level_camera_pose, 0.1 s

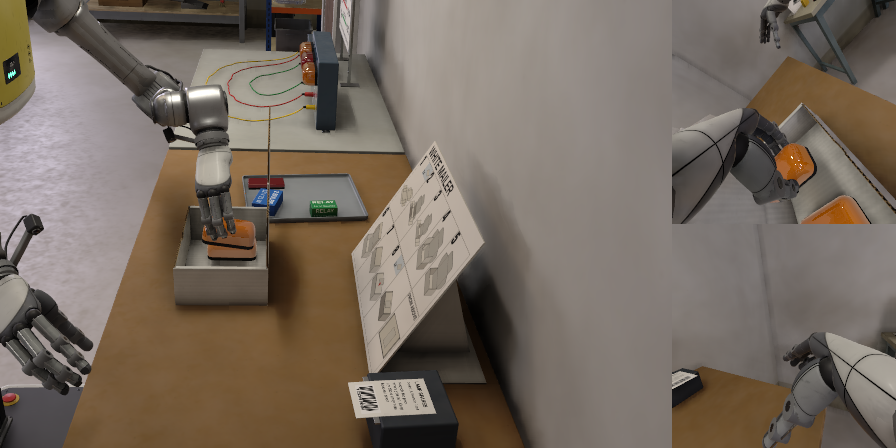R -306 623 801, 74 67 -6, 19 -30 -94, 104, tips 9 -10 133, 25 112 135, 7 113 135, -11 113 131. L -191 667 1274, 21 98 2, -7 0 100, 44, tips 14 -20 134, 25 -80 136, 7 -80 135, -11 -77 131. Base. Camera 779, 2 46 89, 100 -5 0
R423656450574567494519470406104t500500500i500500500m500500500r500500500 L452667569521598502493500600044t500500500i500500500m500500500r500500500 B500500500

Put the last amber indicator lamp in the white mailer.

L452677569521598502493500600029t499488498i499507499m500503499r500502499
